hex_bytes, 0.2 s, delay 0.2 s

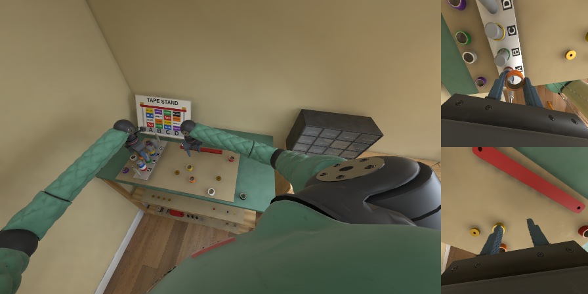R -164 736 570, 0 100 0, 87 0 50, 52. L -454 690 516, 0 100 0, 83 0 -56, 37. Base. Camera 1659, 0 77 64, 100 0 0

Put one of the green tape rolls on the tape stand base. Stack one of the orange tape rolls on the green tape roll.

6EEA2685280780080086C8427727DB7E87F88B7BD0800800800
